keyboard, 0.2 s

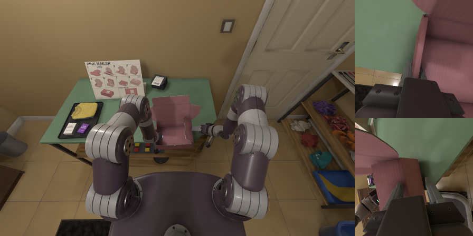R 130 775 437, -57 70 43, 78 63 0, 59. L -141 845 422, 2 90 43, 100 -4 2, 13. Base. Head 0 54. Camera 1605, 0 82 57, 100 0 0

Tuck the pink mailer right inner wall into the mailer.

R> a12 r1 s2 l2 z2 L> x13
